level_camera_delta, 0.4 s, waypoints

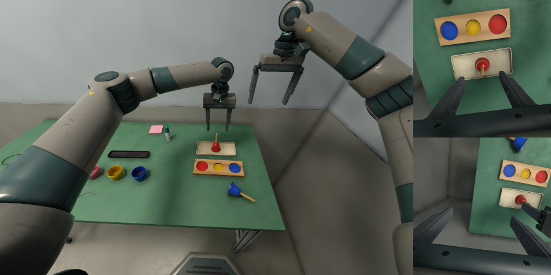R 248 274 512, 0 100 0, -100 0 4, 128. L 51 415 511, 0 100 0, -100 0 4, 76. Camera 568, 0 68 73, 100 0 0

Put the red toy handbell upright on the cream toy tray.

R500500500500500500500 L500479500500500500500
